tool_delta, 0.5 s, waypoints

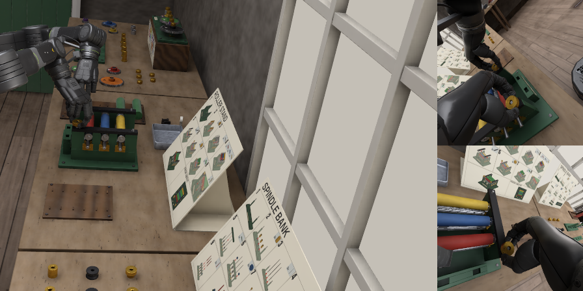R -315 775 1585, -1 100 -2, 88 0 -47, 22, tips 15 28 124, 23 65 125, 5 65 125, -10 43 56, -22 42 51. L -342 776 1739, 1 100 -6, -3 6 100, 22, tips 15 -29 124, 23 -66 125, 6 -66 125, -10 -43 56, -22 -42 51. Base. Camera 918, 7 45 89, 99 -15 0

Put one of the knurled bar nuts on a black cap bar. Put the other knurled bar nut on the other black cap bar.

R500499501500502490501t500499500i500501500m500501500r500500500l500500500 L500500501494500489501t500501500i500499500m500499500r500500500l500500500 B500500500
